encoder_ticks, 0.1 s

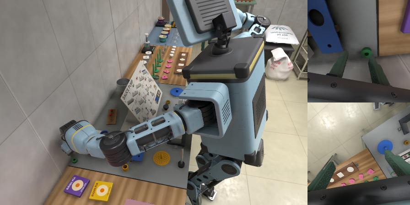R joints 67 103 -25 129 -68 102 -147, 277 -439 338, 0 0 -100, 0 100 0, 110. L joints 91 58 -88 66 86 -62 6, 571 504 57, 21 -2 -98, 5 100 -1, 46. Torso joints 468. Base. Camera -125 807 916, 43 -64 -64, -84 -54 -3
2806,3220,1764,3513,1274,3213,379,110,3078,2711,1048,2800,3023,1340,2113,46,468,0,0,2048

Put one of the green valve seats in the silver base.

2806,3220,1764,3513,1274,3213,379,110,3078,2708,1049,2792,3014,1338,2162,46,468,0,0,2048
